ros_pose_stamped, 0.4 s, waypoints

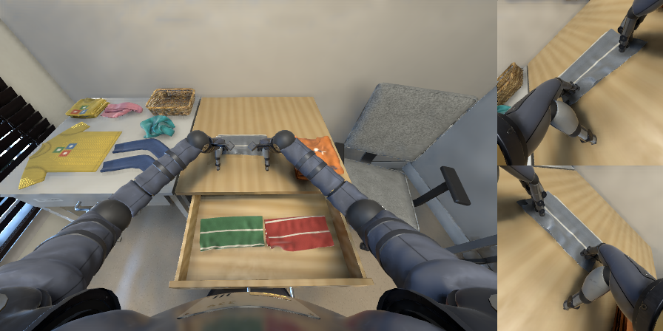R 626 -66 817, -3 6 -100, 97 22 -1, 96, tips 15 -12 123, 21 106 124, 4 106 125, -12 107 121, -28 105 102. L 629 120 817, -2 -6 -100, -98 19 1, 96, tips 15 12 123, 21 -105 124, 4 -105 125, -12 -107 122, -28 -105 102. Base. Head 0 52. Camera 123 0 1407, 62 0 -79, 0 -100 0
right_pose: {position: {x: 0.6262, y: -0.0658, z: 0.8174}, orientation: {x: -0.623, y: -0.781, z: -0.016, w: 0.030}}
right_gripper: {position: 0.0960}
right_thumb: {thumb_x: 0.0151, thumb_y: -0.0123, thumb_z: 0.1226}
right_index: {index_x: 0.0213, index_y: 0.1056, index_z: 0.1241}
right_middle: {middle_x: 0.0044, middle_y: 0.1058, middle_z: 0.1254}
right_ring: {ring_x: -0.0123, ring_y: 0.1067, ring_z: 0.1212}
right_little: {little_x: -0.0285, little_y: 0.1047, little_z: 0.1020}
left_pose: {position: {x: 0.6292, y: 0.1203, z: 0.8169}, orientation: {x: 0.638, y: -0.769, z: 0.018, w: 0.027}}
left_gripper: {position: 0.0960}
left_thumb: {thumb_x: 0.0148, thumb_y: 0.0120, thumb_z: 0.1228}
left_index: {index_x: 0.0213, index_y: -0.1054, index_z: 0.1244}
left_middle: {middle_x: 0.0035, middle_y: -0.1052, middle_z: 0.1253}
left_ring: {ring_x: -0.0125, ring_y: -0.1069, ring_z: 0.1218}
left_little: {little_x: -0.0284, little_y: -0.1045, little_z: 0.1021}
base: {forward: 0.0000, left: 0.0000, turn_left: 0.000}
head: {pan: 0.001, tilt: 0.909}

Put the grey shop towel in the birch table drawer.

right_pose: {position: {x: 0.6224, y: -0.0669, z: 0.8112}, orientation: {x: -0.623, y: -0.781, z: -0.006, w: 0.038}}
right_thumb: {thumb_x: 0.0151, thumb_y: -0.0124, thumb_z: 0.1225}
right_index: {index_x: 0.0212, index_y: 0.1056, index_z: 0.1241}
right_middle: {middle_x: 0.0034, middle_y: 0.1008, middle_z: 0.1264}
right_ring: {ring_x: -0.0123, ring_y: 0.1068, ring_z: 0.1212}
right_little: {little_x: -0.0283, little_y: 0.1049, little_z: 0.1022}
left_pose: {position: {x: 0.6256, y: 0.1212, z: 0.8099}, orientation: {x: 0.639, y: -0.769, z: 0.008, w: 0.037}}
left_thumb: {thumb_x: 0.0149, thumb_y: 0.0121, thumb_z: 0.1228}
left_index: {index_x: 0.0213, index_y: -0.1055, index_z: 0.1243}
left_middle: {middle_x: 0.0037, middle_y: -0.1001, middle_z: 0.1263}
left_ring: {ring_x: -0.0124, ring_y: -0.1064, ring_z: 0.1219}
left_little: {little_x: -0.0278, little_y: -0.1042, little_z: 0.1029}
head: {pan: -0.001, tilt: 0.908}
